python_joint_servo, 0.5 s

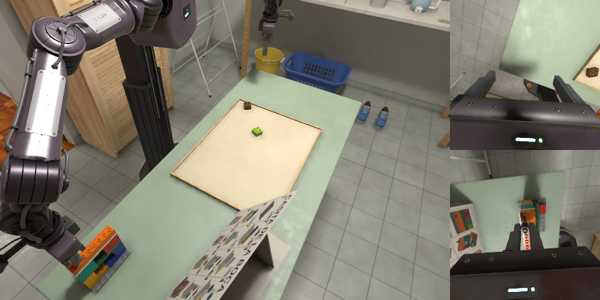R joints 57 103 -96 43 -67 32 -35, 95 -804 166, 0 0 -100, -95 32 0, 15. L joints -48 130 28 120 -55 10 149, 403 280 178, 0 0 -100, 0 -100 0, 110. Torso joints 799. Base. Camera 478 -962 795, -14 66 -74, 97 22 1
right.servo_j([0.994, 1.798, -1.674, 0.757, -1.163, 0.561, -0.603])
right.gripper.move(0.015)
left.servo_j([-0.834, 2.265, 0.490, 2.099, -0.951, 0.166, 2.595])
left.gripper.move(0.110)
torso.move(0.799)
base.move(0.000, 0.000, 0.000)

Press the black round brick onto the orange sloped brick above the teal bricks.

right.servo_j([1.008, 1.798, -1.708, 0.771, -1.135, 0.566, -0.581])
right.gripper.move(0.000)
